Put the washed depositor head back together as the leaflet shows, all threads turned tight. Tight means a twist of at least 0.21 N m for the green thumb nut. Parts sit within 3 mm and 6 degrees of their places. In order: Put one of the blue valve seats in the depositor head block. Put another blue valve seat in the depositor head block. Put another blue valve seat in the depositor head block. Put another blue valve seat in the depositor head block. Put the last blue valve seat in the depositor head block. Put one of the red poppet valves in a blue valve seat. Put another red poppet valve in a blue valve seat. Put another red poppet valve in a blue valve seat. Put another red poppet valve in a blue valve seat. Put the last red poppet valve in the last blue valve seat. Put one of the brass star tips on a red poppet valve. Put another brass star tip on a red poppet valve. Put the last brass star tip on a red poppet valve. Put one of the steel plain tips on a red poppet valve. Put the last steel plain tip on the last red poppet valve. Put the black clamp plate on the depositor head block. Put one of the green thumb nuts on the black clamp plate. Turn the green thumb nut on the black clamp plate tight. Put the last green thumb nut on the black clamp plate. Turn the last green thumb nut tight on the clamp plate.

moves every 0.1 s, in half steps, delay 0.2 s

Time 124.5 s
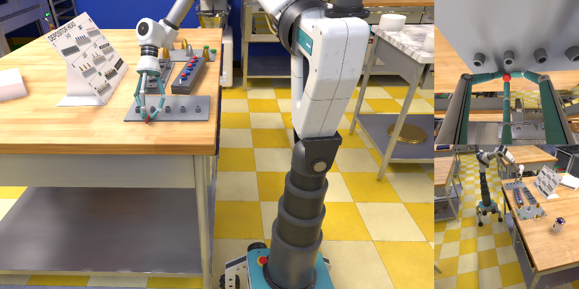C534 R437627487494584446582473449018t500485699i513509700m487508700e507506544

R505464519502500500500t500509497i487492495m513493495
R507434531507498503500t500506499i491495497m508495497
R512412543515496504500
R520400564523492505500i491494497
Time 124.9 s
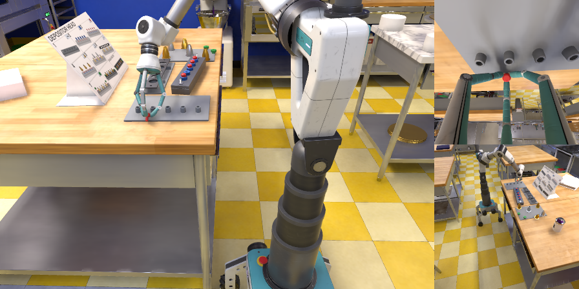C534 R437625489495584446582473449016t500485698i512508699m488507699e508505544

R529404585529490506500t500507498m509495497
R538422608533488505500t500508497i489493496m511495496
R544444621535486505500t500509497i488492495m512494496
R548464630537484505500t500510497i487492495m512493496e556462494
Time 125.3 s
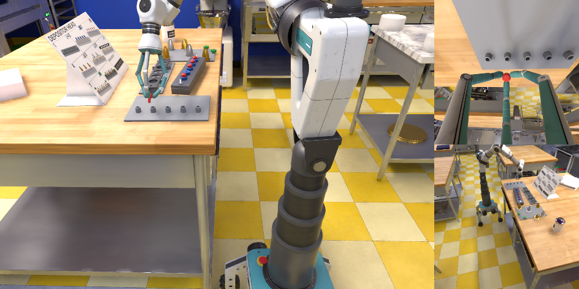C534 R440611500494590456584481450017t500485699i513508699m487507699e516494542

R550480632539484504500t500509497m512492495e550472497
R550488634541484504500e551482505
R552492634543484504500e548488507
R552492634543484502500
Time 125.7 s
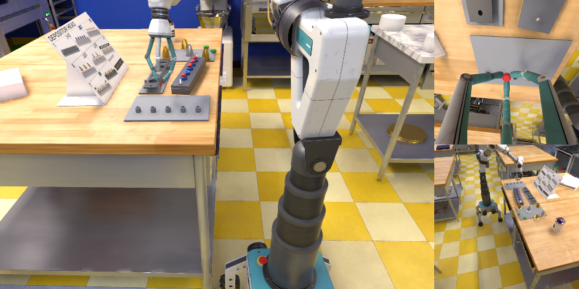C534 R447606521494596474589493454016t500485699i512508699m488507699e526485540

R554494634540482500500t500508497i488493495m511494496e542494508
R552494634540484500500t500509497i487492495m512493495e540500512
R552498632538484498500t500508498i488493496m511493496e536504513
R549504628534486499500t500506498i491494496m508495497e525504508
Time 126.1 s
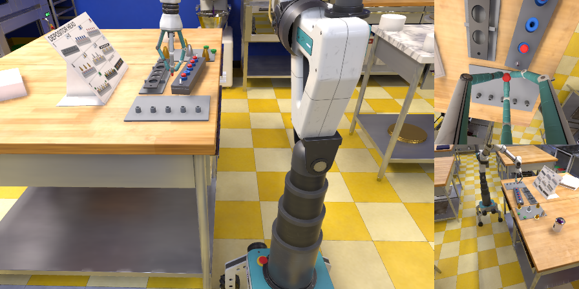C534 R455605544494600495592504462016t500485698i512508699m488507699e534482540

R546512617530488498500
R536524590524490498500t500506498i491494497
R525530559516494500500i491495497
R515526530510496501500
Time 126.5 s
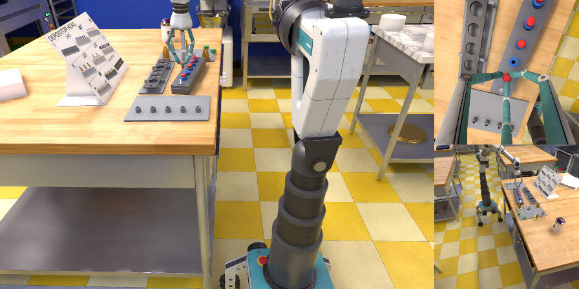C534 R463607565494599512595509470017t500485698i512508699m487507699e540482541

hold
hold
R504498497502500500500
R504498497
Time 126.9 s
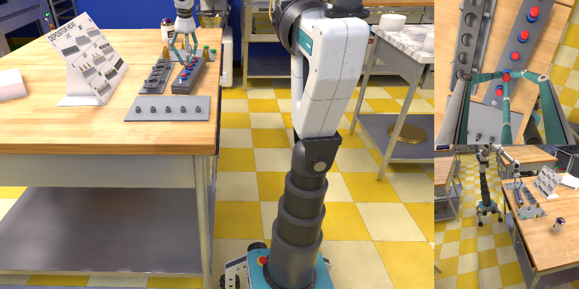C534 R465611572494598517596511473017t500485698i513508699m487507699e539483541

hold
R502500498
R502510498496500499500
R500522500492500497500
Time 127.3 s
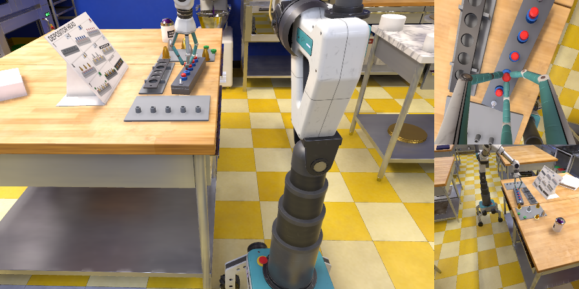C534 R465611572494598518596511473017t500485698i513508699m487507699e539483541

R500532500489500496500
R500536502488500498500t500505499i493495498m506496498
R502526500t500502499i498498499m502499499
Rt500499500i501500500m499500500
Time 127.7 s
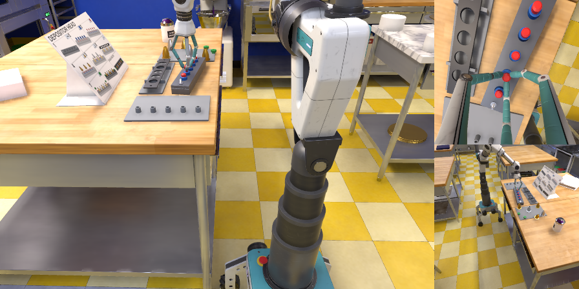C534 R465615572496599514596508473017t500485698i513508699m487507699e538486543

Rt500499500i501501500m499501500
Rt500498500i501501500m498501500
Rt500498500i502501500m498501500
Rt500495500i505503500m495503500
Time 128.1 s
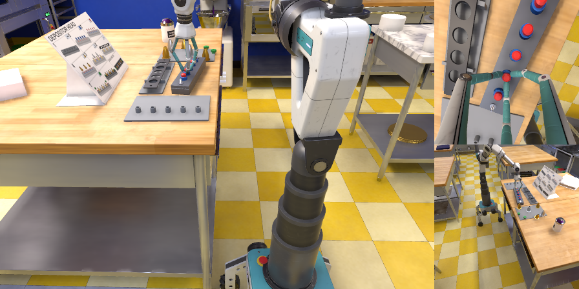C534 R465617572496599511596507473020t500483699i514509699m486508699e538490546

Rm495503500
Rt500497501i504502500
Rt500498501
hold
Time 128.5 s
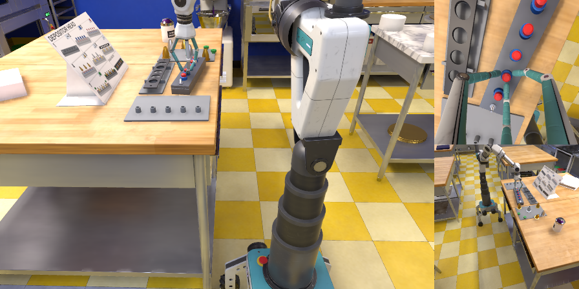C534 R465618572496599511596507473031t500478699i519511699m481511699e538490546

hold
R502478498
R502460498
R502442498
R504438497
R504452497
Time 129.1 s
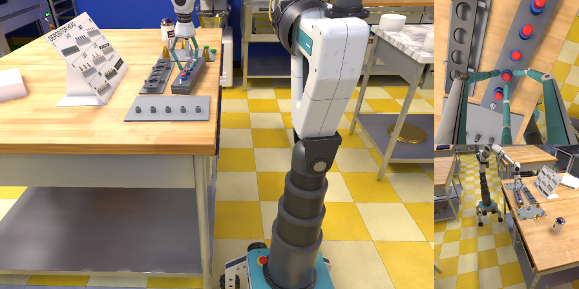C534 R465615572496599511596507473034t500477700i520512699m480511699e539489546

R502470498500500498500
hold
hold
hold
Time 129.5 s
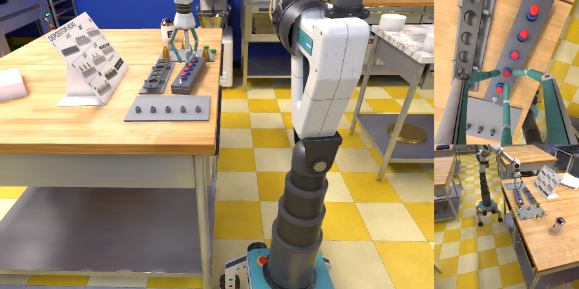C534 R465608572496599511596507473034t500477700i520512699m480511699e542486544

hold
B500498500
B500492500
B499484500
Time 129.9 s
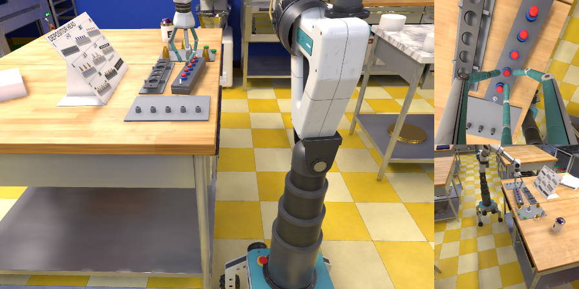C534 R465607572497599511596506472034t500477700i520512699m480511699e541486544

B498475500
B497467500
B497460500
B497454500
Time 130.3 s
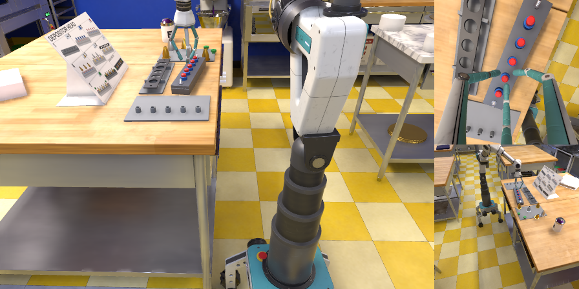C534 R466607578497599511596506472034t500477700i520512699m480511699e542486550

B497448500
B496444500
B496441500
B496438500
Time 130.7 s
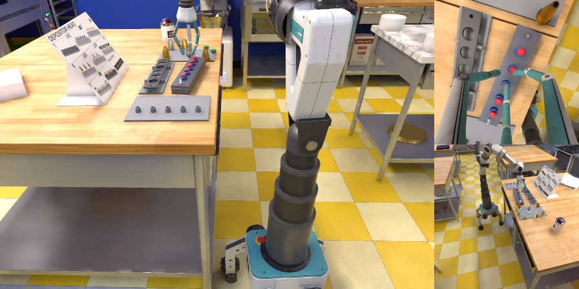C534 R466607599497599511596506472034t500477700i520512699m480511699e542487569

B495436499
B495436499
B496438500
B496440500
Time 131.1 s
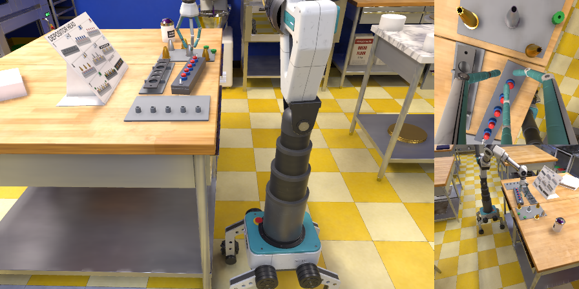C534 R467608626497599511596506472034t500477700i520512699m480511699e543486595

B496443500
B496447500
B497452500
B497458500
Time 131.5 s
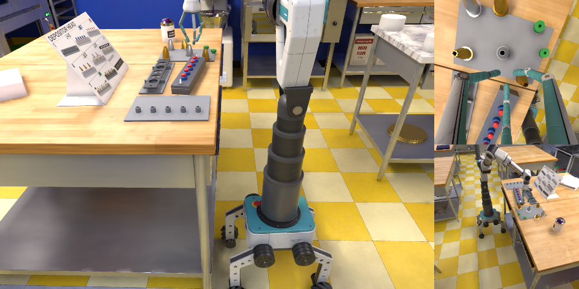C534 R468608651497599511596506472034t500477700i520512699m480511699e544486620

B498466500
B498474500
B499482500
B499490500
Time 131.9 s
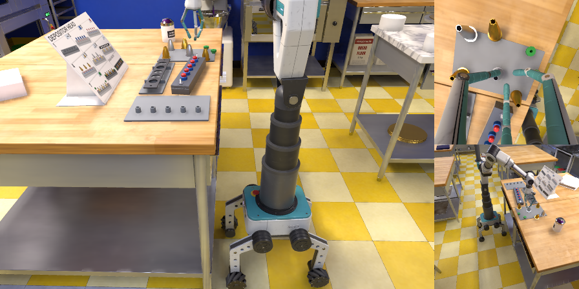C534 R469608668497599510596506472034t500477700i520512699m480511699e545485637

hold
hold
hold
hold
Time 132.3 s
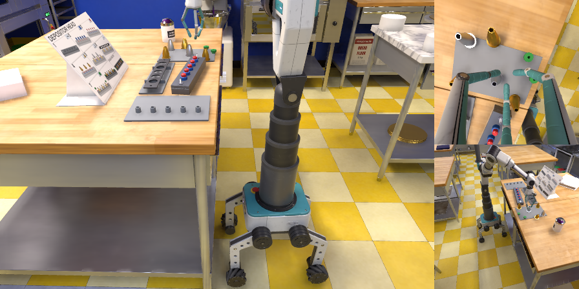C534 R469607671497599511596506472034t500477700i520512699m480511699e545485642

hold
hold
hold
hold
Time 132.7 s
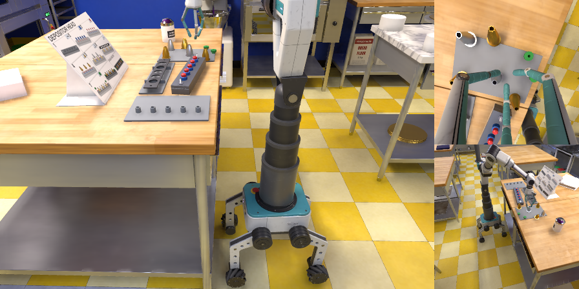C534 R469607670497599511596506472034t500477700i520512699m480511699e545485642

hold
hold
R496482511496500501500t500494500i505502500m495503500
R486466526490500499500t500491500i508504500m492505500
R466462560482500499500
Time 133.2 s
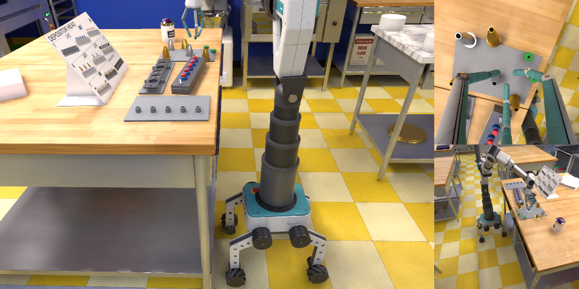C534 R469607671497599511596506472034t500476700i521512699m480511699e545486643

R452470586473500498500
R442486602469500496500
R443498604467498497500
R451508592469500498500
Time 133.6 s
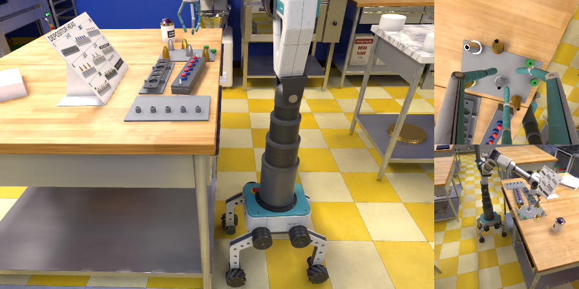C534 R463602679498600500596502472052t500468700i528516700m472516699e544492647

R462518574476500500500
R473526561480502501500
R478532544484500500500
R486538528488500500500
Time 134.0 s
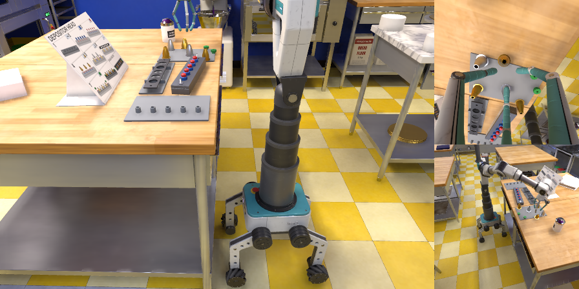C534 R455605693500599483596496472052t500468700i528516700m472516699e531510654

R492538511490500501500
R498528500
hold
R505502495500500500500
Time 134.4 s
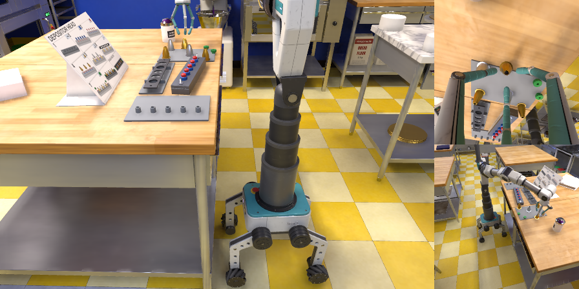C534 R452611698500597476596493473052t500468700i528516700m472516699e521522654

hold
hold
hold
R507516491
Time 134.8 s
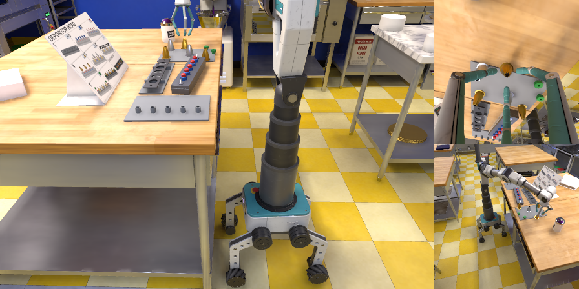C534 R452612698500597475596493473052t500468700i528516700m472516699e520524654

R508536487498500500500
R507554481496500501500
R507562479494500503500
R505558477494500503500
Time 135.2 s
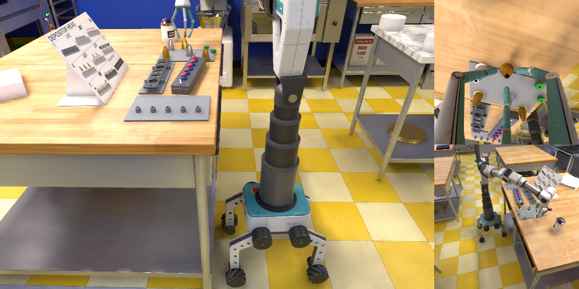C534 R452615697500597475596493473052t500468700i528516700m472516699e519525654

R505550479
R506532485
hold
hold
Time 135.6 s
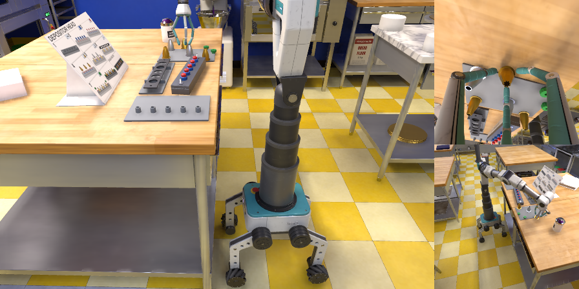C534 R452625694499596472596493473052t500468700i528516700m472516699e519529655

R505498493
hold
hold
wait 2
R507494493
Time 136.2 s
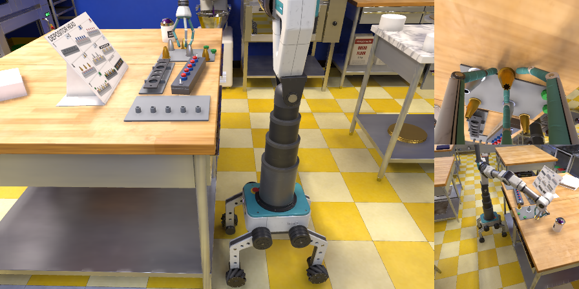C534 R452626694499596472596494473052t500468700i528516700m472516699e520530656

hold
R507494493
hold
hold
Rt500503500i497499500m502499500
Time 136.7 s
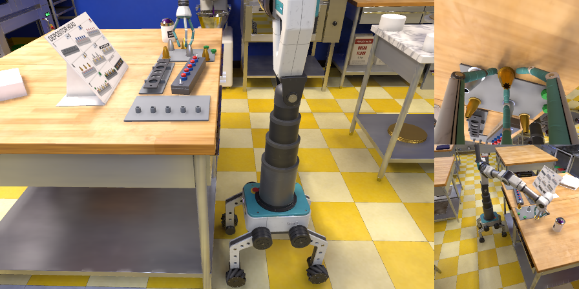C534 R452626694499596472596493473052t500468700i528516700m472516699e520529656

Rt500505500i495498500m504498500
Rt500505500m504498500
Rt500505500i496497500m504498500
Rt500505500i496497500m504498500
Rt500505500i496497500m504498500
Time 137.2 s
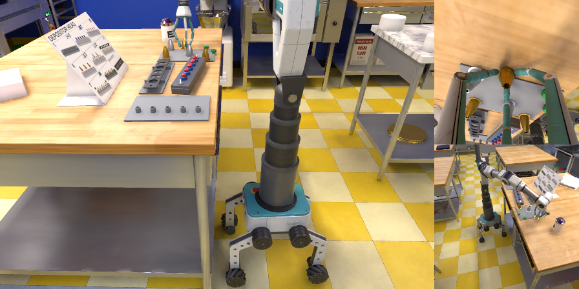C534 R452626694499596472596493473042t500473700i524514699m476514699e520529656

Rt500505500i496498500m504498500
Rt500500499i499500500m504498500
Rt500503499i496497499m503498499
R505496493t500509497i489493496m509494497
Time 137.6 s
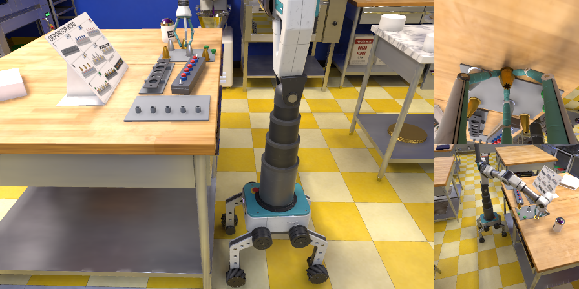C534 R452626694499596472596494473034t500478700i520512700m480512699e520529656

Rt500515496i482490494m515491495
Ri482489493m517490494
R505492495
R506472497i483489494
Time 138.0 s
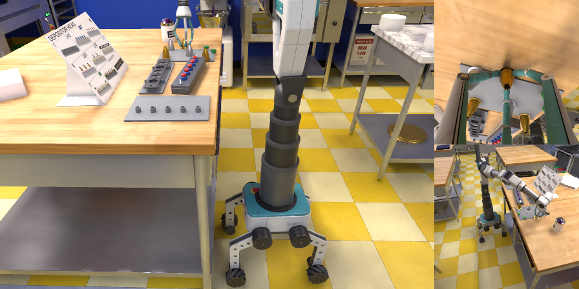C534 R452626693499596472596493473031t500479699i519512699m481511699e520529656

R508448497m517491494
R509424480502500500500e521474503
R512408458504500499500e544460508
R512414430e565460513
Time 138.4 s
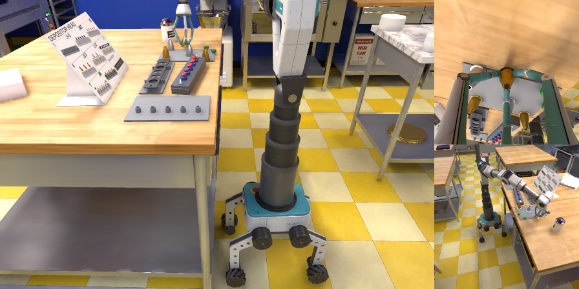C534 R452622694499596472596494473030t500479699i519511699m481511699e521528656

R514428405506500499500e571462514
R515450385506500499500e568464510
R515466366508500499500e561458503
R515476354508500499500e550456497
